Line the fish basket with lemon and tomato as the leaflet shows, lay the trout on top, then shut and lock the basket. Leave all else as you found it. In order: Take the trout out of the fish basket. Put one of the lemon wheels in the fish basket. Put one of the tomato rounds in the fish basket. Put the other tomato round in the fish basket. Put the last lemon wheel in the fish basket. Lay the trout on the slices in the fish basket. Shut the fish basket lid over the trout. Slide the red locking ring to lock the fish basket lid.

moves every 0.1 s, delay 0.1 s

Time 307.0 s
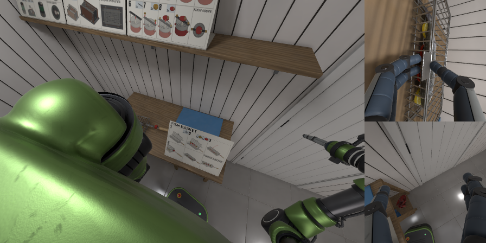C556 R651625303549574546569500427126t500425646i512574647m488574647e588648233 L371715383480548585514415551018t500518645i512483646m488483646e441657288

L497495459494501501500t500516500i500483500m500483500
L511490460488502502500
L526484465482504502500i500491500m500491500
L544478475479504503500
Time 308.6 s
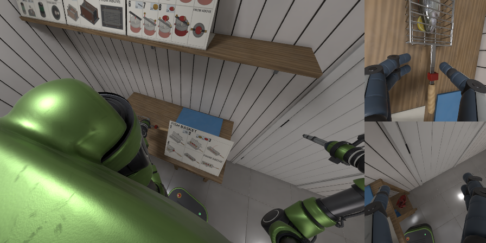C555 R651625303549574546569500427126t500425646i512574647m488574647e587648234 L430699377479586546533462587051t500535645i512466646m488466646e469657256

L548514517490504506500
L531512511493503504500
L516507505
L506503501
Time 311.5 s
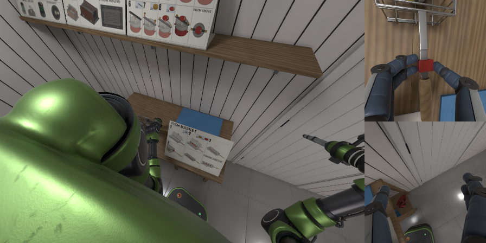C556 R651625303549574546569500427126t500425646i512574647m488574647e588648234 L443713386475590536539475589024t500520645i512479646m488479646e462659265

L478499505
L475499506
L474499506
L473499507
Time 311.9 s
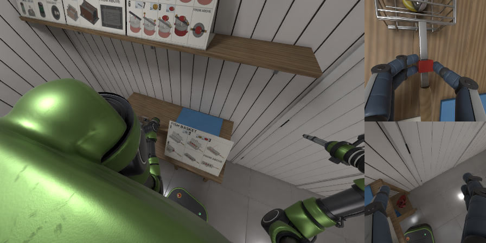C556 R651625303549574546569500427126t500425646i512574647m488574647e587648234 L438713387475590536539475589023t500520645i512480646m488480646e462659267

L473499507
L474499506
L481499504
hold
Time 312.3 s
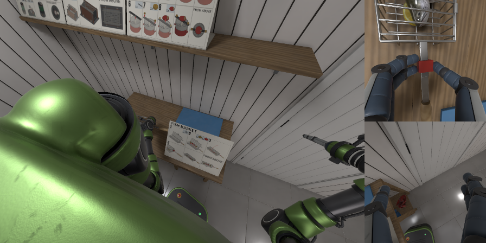C556 R651625303549574546569500427126t500425646i512574647m488574647e587648233 L430713390475590536539475589023t500520645i512480646m488480646e462660271

hold
hold
Li500503499
hold
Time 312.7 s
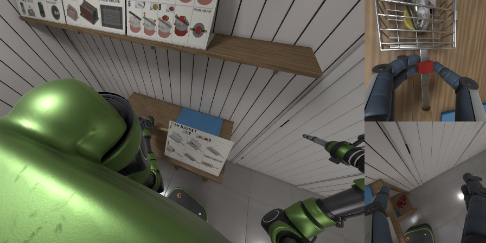C556 R651625303549574546569500427126t500425646i512574647m488574647e587648233 L428713390475590536539475588022t500520645i512482645m488480646e461660273

Lt500494499i500502500m500505499
L498498499t500498500i500501500m500502500
L499496498t500501500i500499500m500499500
L501490495t500502500i500498500m500498500
L503481491t500499500i500500499m500501500
L504466483t500500499i500499500m500499500
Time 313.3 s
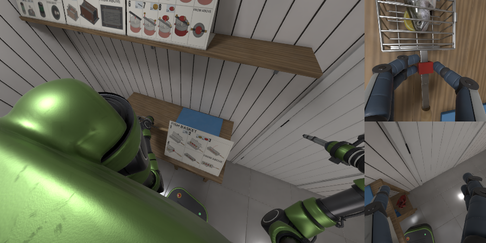C556 R651625303549574546569500427126t500425646i512574647m488574647e587648233 L428712390475590536539475589025t500522645i512481646m488479646e462660272

L503453474t500505499i500493500m500494500
L498444467t500515500i500483501m500485500
L493441464t500523501i500476501m500477500
L490445465t500522501i500477501m500478500
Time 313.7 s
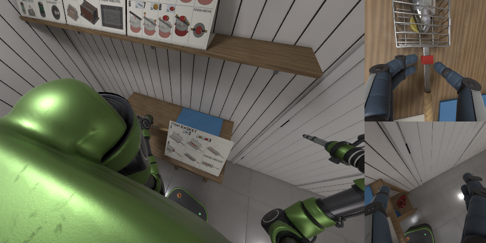C556 R651625303549574546569500427126t500425646i512574647m488574647e588648233 L429701384475590537539475588035t500527645i512475646m488474646e464659266

L489453469500500500500t500515500i500484500m500485500
L492468479
L495483488t500503500
hold
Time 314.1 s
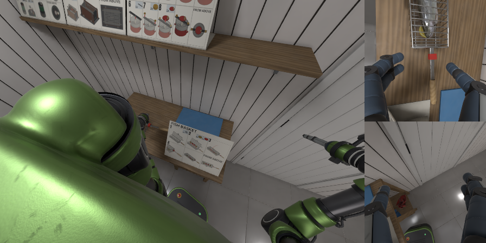C555 R651625303549574546569500427126t500425646i512574647m488574647e587648234 L426685375475589537539474588078t500548645i512453646m488453647e467658261

hold
hold
hold
hold
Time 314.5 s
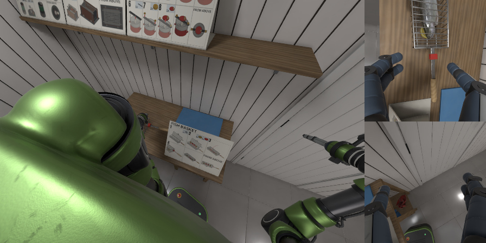C556 R651625303549574546569500427126t500425646i512574647m488574647e588648234 L425684373475590537539475588080t500549646i512452646m488452646e467658261

hold
hold
hold
hold
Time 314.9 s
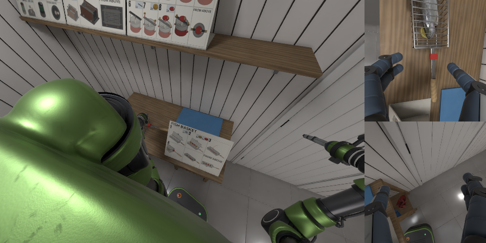C556 R651625303549574546569500427126t500425646i512574647m488574647e588648234 L425684373475590537539475588080t500549646i512452646m488452646e467658261

hold
hold
hold
hold
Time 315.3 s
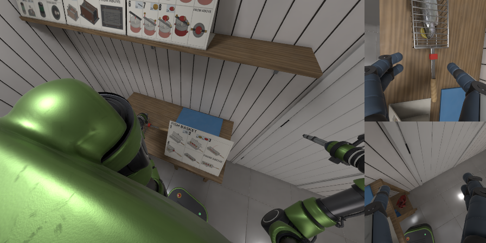C556 R651625303549574546569500427126t500425646i512574647m488574647e588648234 L425684373475590537539475588080t500549646i512452646m488452646e467658261

done
